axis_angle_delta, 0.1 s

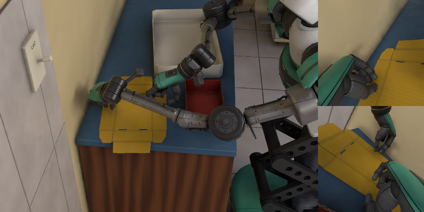R 527 -36 17, 14 0 -99, 99 1 14, 20, tips 17 22 106, 17 71 108, 6 43 74, -10 40 66, -21 39 60. L 701 -22 27, -10 -26 -96, -64 76 -14, 6, tips 15 -36 125, 24 -58 125, 6 -57 125, -10 -40 66, -21 -39 60. Base. Camera 554 1113 981, -1 -76 -65, -100 2 -1

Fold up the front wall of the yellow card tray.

right position: 0.0 0.1 -1.6; rotation: 0.29 -0.95 0.11 0.1; gripper: 2.0; thumb: 0.0 0.0 0.0; index: 0.0 0.0 0.0; middle: 0.0 0.0 0.1; ring: 0.0 0.0 0.0; little: 0.0 0.0 0.0
left position: 0.0 0.0 -1.7; rotation: -0.05 -0.98 0.21 0.1; gripper: 0.6; thumb: 0.0 0.0 -0.1; index: 0.0 0.0 0.0; middle: 0.0 -0.1 0.0; ring: 0.0 0.0 0.0; little: 0.0 0.0 0.0
base: 0.0 0.0 0.0
